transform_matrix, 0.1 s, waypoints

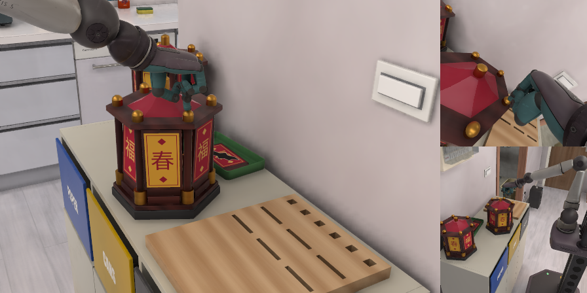R 556 -69 1135, 28 1 -96, 96 4 28, 0, tips 21 44 80, 17 48 124, 6 44 74, -10 40 66, -22 39 60. Base. Camera 155 -830 1450, 48 77 -42, 85 -52 2
matrix: -0.041 0.959 0.280 0.556 0.999 0.039 0.014 -0.069 0.003 0.281 -0.960 1.135; gripper: 0.000; thumb: 0.021 0.044 0.080; index: 0.017 0.048 0.124; middle: 0.006 0.044 0.074; ring: -0.010 0.040 0.066; little: -0.022 0.039 0.060
base: 0.000 0.000 0.000

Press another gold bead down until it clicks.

matrix: -0.038 0.966 0.256 0.552 0.999 0.036 0.012 -0.070 0.003 0.256 -0.967 1.130; thumb: 0.022 0.044 0.081; index: 0.016 0.050 0.125; middle: 0.006 0.043 0.075
